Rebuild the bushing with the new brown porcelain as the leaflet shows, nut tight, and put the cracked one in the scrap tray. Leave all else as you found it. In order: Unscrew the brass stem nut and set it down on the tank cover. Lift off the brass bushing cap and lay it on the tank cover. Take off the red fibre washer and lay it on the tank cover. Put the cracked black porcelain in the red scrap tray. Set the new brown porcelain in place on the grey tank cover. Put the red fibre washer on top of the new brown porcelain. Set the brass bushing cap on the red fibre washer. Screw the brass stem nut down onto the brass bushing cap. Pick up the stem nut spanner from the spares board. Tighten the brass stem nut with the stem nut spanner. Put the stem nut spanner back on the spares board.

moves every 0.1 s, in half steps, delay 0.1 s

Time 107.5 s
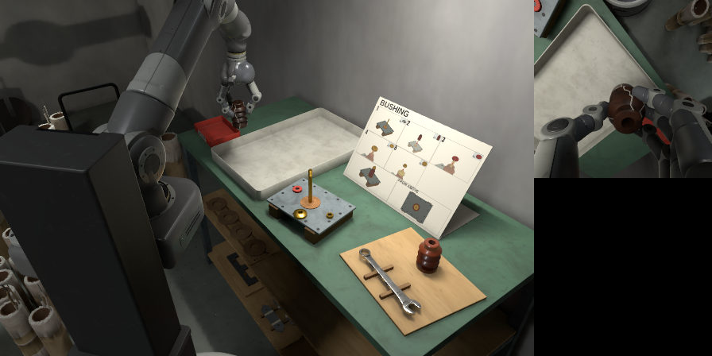C535 R466659582496600501402495519044t500470675i530522676m500537679r470521676e462551491

R562498484500510500500 B500500525
R561496485500510500500 B500500525
R560498483500510500500 B500500524
R562498482500510500500 B500500524
R562498482500510500500 B500500524
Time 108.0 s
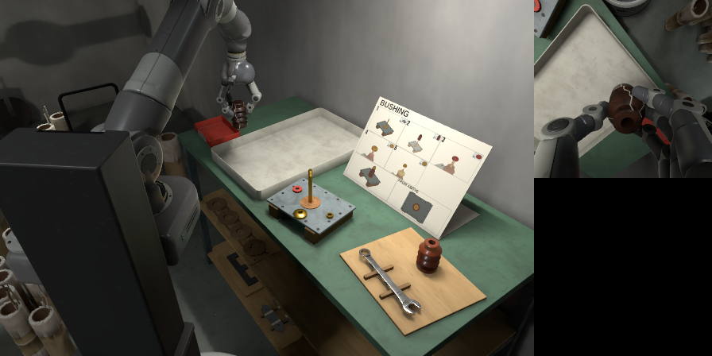C535 R467659582495600501402495520044t500469676i530522676m500537679r470521676e460551491

R561496485500510500500 B500500524
R559498485500508500500 B500500523
R558498484500508500500 B500500523
R560498483500510500500 B500500523
R558498484500510500500 B500500523
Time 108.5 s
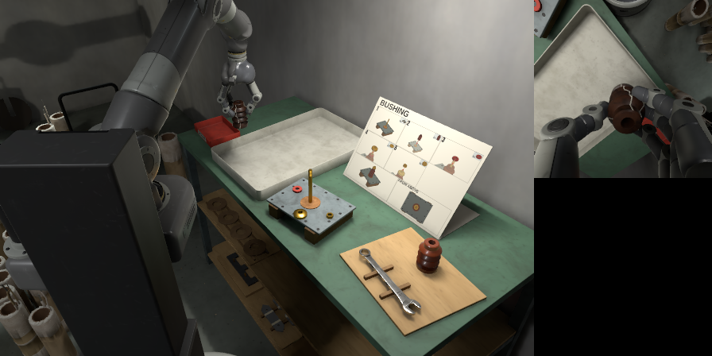C535 R467659582495600501402495519044t500469676i530522676m500537679r470521676e459551492

R556498484499510498500 B500500523
R556498484500508500500 B500500522
R556496484500508500500 B500500522
R556498484500510500500 B500500521
R554498485500510500500 B500500521
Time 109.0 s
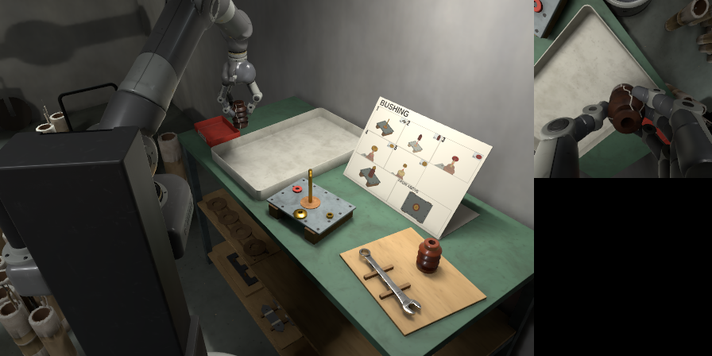C535 R467659582495600501402495519044t500469676i530522676m500537679r470521676e458551492

R554498485500508500500 B500500521
R552498486500508500500 B500500521
R551498487500508500500 B500500520
R551498487500508500500 B500500519
R550498485500508500500 B500500519
